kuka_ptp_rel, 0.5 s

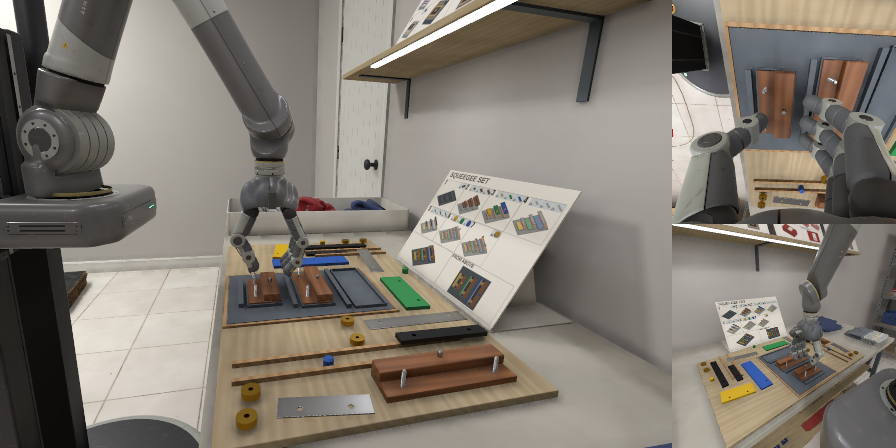R joints 13 15 5 133 -13 37 -20, 436 -57 91, 0 0 -100, 100 9 0, 43, tips 0 -34 177, 30 33 179, 0 32 179, -30 33 179. Torso joints 734. Base. Camera 449 -776 341, 16 96 -23, 99 -16 4

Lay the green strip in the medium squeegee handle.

GRIP(152.3)
SET_thumb({thumb_x 0.0, thumb_y -50.6, thumb_z -2.8})
SET_index({index_x 0.0, index_y 79.5, index_z -22.6})
SET_middle({middle_x 0.0, middle_y 51.1, middle_z -1.7})
SET_ring({ring_x 0.0, ring_y 78.2, ring_z -21.1})
